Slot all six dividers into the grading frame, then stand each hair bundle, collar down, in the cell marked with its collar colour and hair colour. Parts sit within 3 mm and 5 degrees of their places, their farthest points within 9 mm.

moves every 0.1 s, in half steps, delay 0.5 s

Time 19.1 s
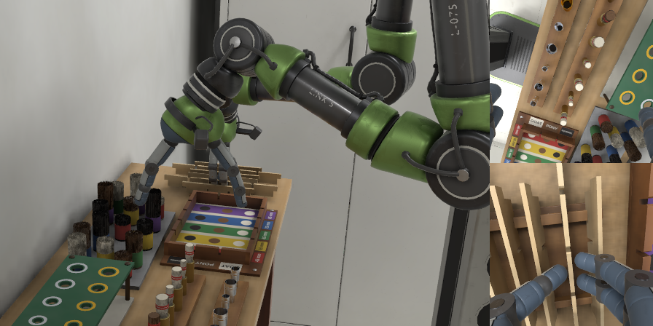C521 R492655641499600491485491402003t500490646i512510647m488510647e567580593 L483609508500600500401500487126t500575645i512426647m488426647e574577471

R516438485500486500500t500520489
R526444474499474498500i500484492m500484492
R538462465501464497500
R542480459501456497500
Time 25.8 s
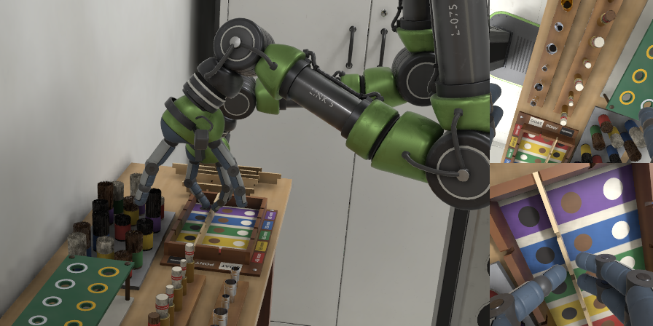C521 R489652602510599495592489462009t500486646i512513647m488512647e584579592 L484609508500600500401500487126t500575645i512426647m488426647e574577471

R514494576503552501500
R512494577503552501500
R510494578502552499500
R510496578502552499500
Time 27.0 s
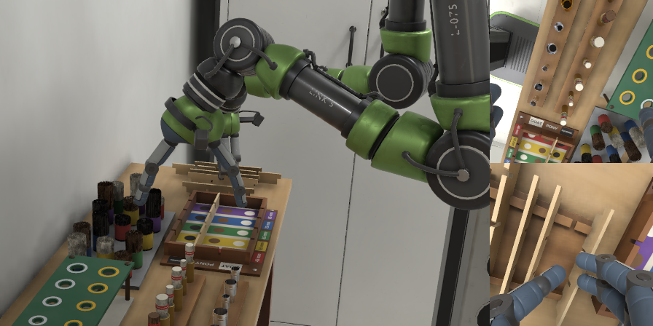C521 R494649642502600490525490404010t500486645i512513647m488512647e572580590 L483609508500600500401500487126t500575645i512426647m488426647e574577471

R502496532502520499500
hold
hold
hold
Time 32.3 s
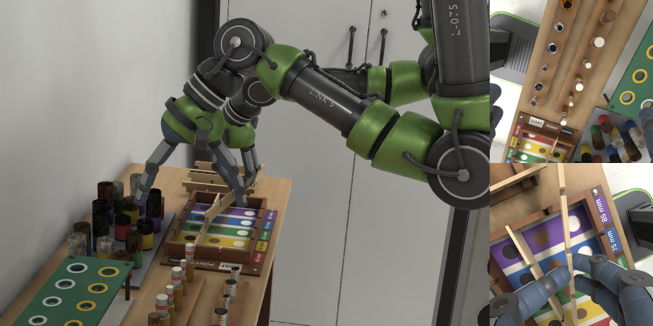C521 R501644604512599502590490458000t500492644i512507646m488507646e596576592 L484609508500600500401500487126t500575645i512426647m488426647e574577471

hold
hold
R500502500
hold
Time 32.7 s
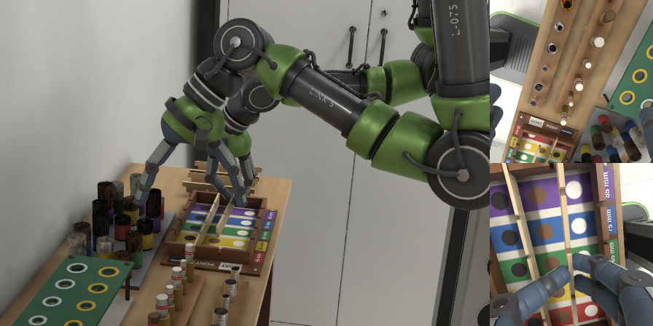C521 R499645591513599505598488482000t500492644i512507646m488507646e594576597 L484609508500600500401500487126t500575645i512426647m488426647e574577471

hold
hold
R502510499
R502520499
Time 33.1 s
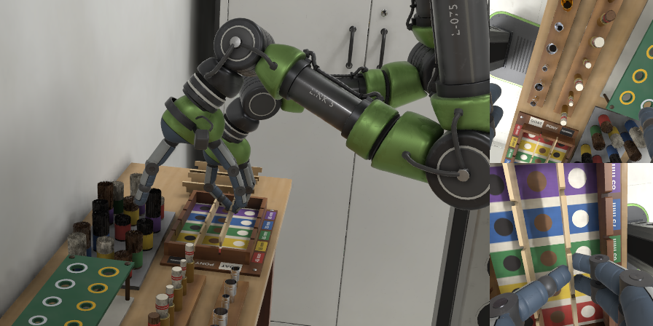C521 R499648590513599504598488484000t500492644i512507646m488507646e593576597 L484609508500600500401500487126t500575645i512426647m488426647e574577471

R501520497499498498500
R500514496
R500508496496500500500t500517492m500484492
R500508496494500500500
R502510499492500501500
R502510499492500501500
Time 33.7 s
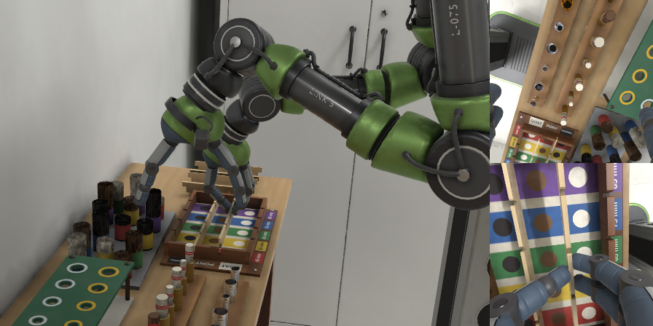C521 R499649590513599504598488484000t500492644i512507646m488507646e593576597 L484609508500600500401500487126t500575645i512426647m488426647e574577471

R503512501493500503500
R503514501
R503516501
R503518501
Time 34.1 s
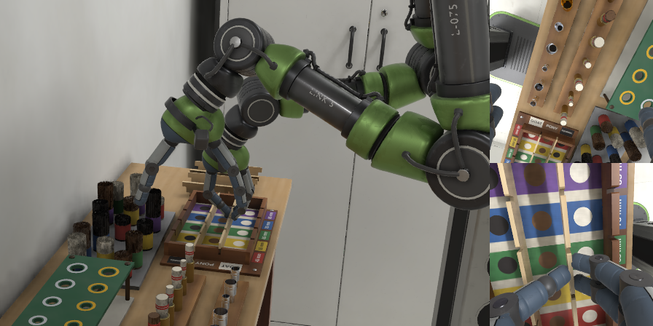C521 R499651590514599502598487485000t500492644i512507646m488507646e592577596 L484609508500600500401500487126t500575645i512426647m488426647e574577471

R503518501
R500516500
R500512500
hold
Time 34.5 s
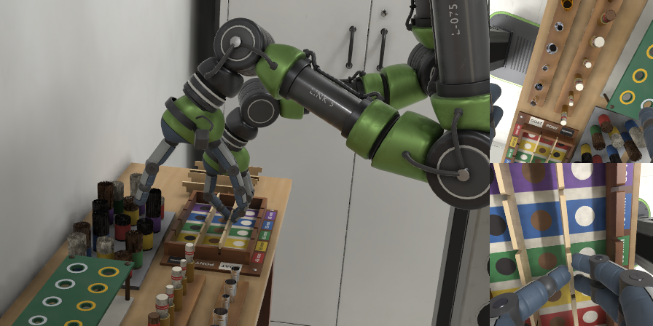C521 R499653590513599498598487486000t500492644i512507646m488507646e593576596 L484609508500600500401500487126t500575645i512426647m488426647e574577471

hold
hold
hold
R503504501t500509496i500492496m500491496
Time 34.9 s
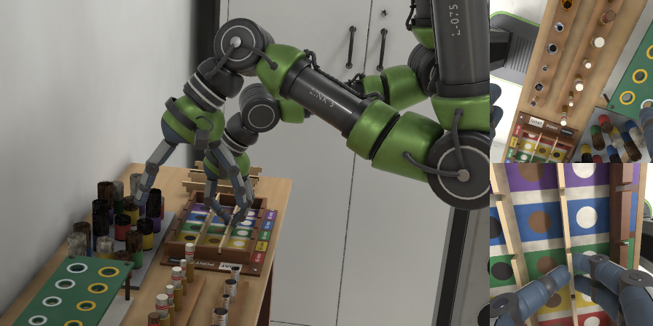C521 R499656590512599498598487486000t500492644i512507646m488507646e593577595 L484609508500600500401500487126t500575645i512426647m488426647e574577471

R503502501t500499500i500499500m500499500
Rt500498500i500501500m500501500
R502500499t500497500i500503500m500503500
hold
R500494500
R500482504500504500500
R500472511500512500500t500499500i500502500m500502500
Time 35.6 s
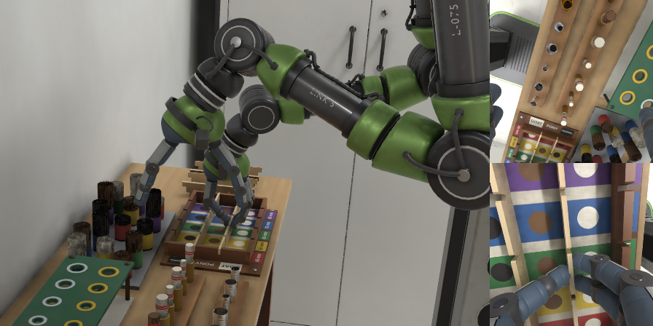C521 R499656590512599498598488486000t500491644i512508646m488507646e593577595 L484609508500600500401500487126t500575645i512426647m488426647e574577471

R496474523501524502500t500499501m500502500
R495482536501538502500t500498501i500502500m500502500
R493490546501546502500
R492494551503550501500
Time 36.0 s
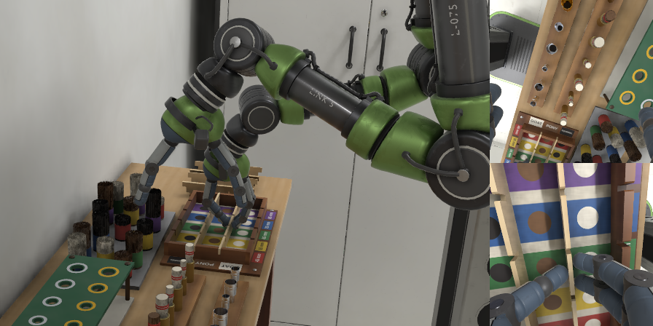C521 R499656590512599498598487486005t500488644i512510646m488510646e593577595 L484609508500600500401500487126t500575645i512426647m488426647e574577471

R492494551502552499500m500501500
R492494551502552499500
R492494551503552501500
R493496552503552501500
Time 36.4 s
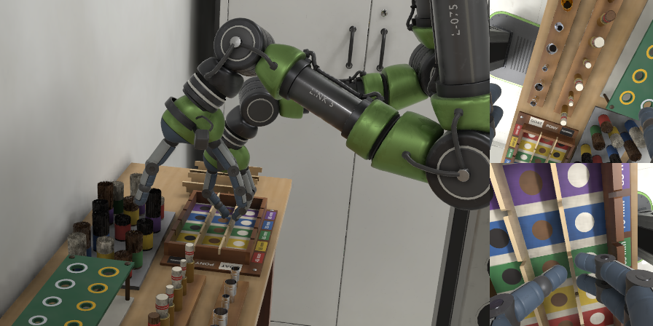C521 R498652594512599496595488472009t500487645i512512646m488512646e593577594 L484609508500600500401500487126t500575645i512426647m488426647e574577471

R493496552503552501500
R493496552503552501500
R492494551503552501500
R492494551503552501500
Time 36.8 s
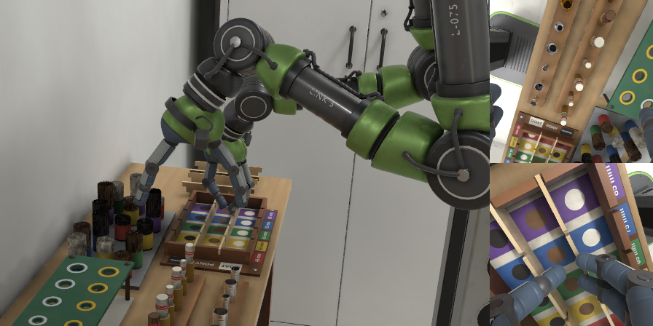C521 R497651601510599494585488449010t500486645i512513646m488513646e591577592 L484609508500600500401500487126t500575645i512426647m488426647e574577471

R492494551502552499500
R492494551502552499500
R492494551502552499500
R494494550503552501500
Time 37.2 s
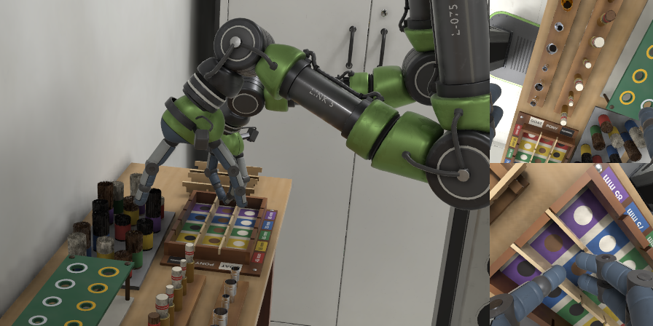C521 R496651610508599492567489426010t500486645i512513646m488513646e587578590 L484609508500600500401500487126t500575645i512426647m488426647e574577471

R493494552503552501500
R494494550503552501500
R492494551503552501500
R494494548502550499500
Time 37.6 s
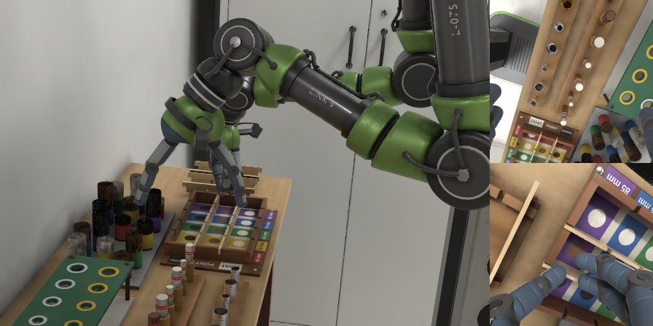C521 R494650618505599491542490410010t500486645i512513646m488513646e582579590 L484609508500600500401500487126t500575645i512426647m488426647e574577471

R495496541500542500500
R496496534500534500500
hold
hold
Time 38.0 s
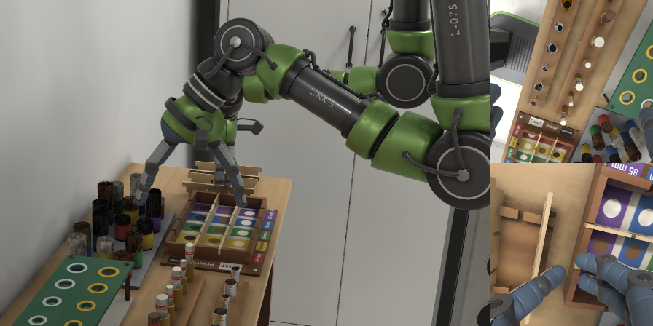C521 R493649626502600491514491401010t500486645i512513646m488513646e576580590 L484609508500600500401500487126t500575645i512426647m488426647e574577471

hold
hold
R501514497
R500530496
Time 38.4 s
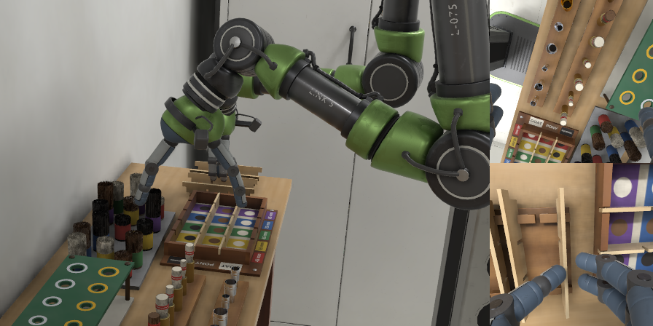C521 R491649633499600491489491401010t500486645i512513646m488513646e570580591 L483609508500600500401500487126t500575645i512426647m488426647e574577471

R500540496
R500538496
R503526497
hold
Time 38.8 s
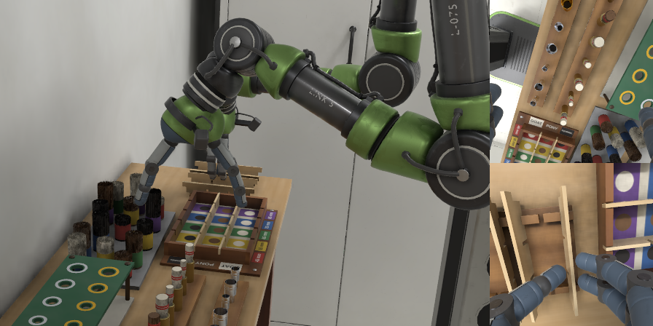C521 R491649634499600491485491402010t500486645i512513646m488513646e569580592 L484609508500600500401500487126t500575645i512426647m488426647e574577471

hold
hold
hold
Rt500504500i500497500m500496500
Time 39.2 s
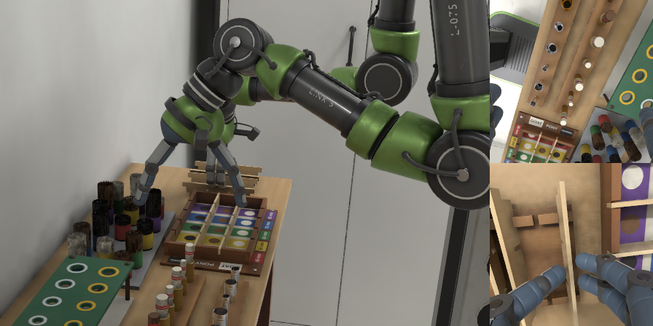C521 R491655634499600491485491402010t500486645i512513646m488513646e568580592 L483609508500600500401500487126t500575645i512426647m488426647e574577471

Rt500505500i500496500
Rt500505500i500496500m500495500
Rt500499500i500496500m500495500
R502496499i500496500m500495500
R502480499t500505498i500498499m500498499
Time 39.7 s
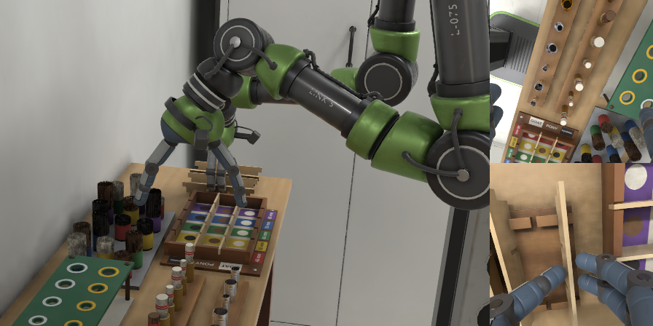C521 R491656634499600491485491401010t500486645i512513646m488513646e569580592 L483609508500600500401500487126t500575645i512426647m488426647e574577471

R500462496t500515494i500493497m500494497
R500448472499500498500t500521490i500488494m500489494
R500448442t500521489i500485492m500485492
R500462405498500496500i500484492m500484492
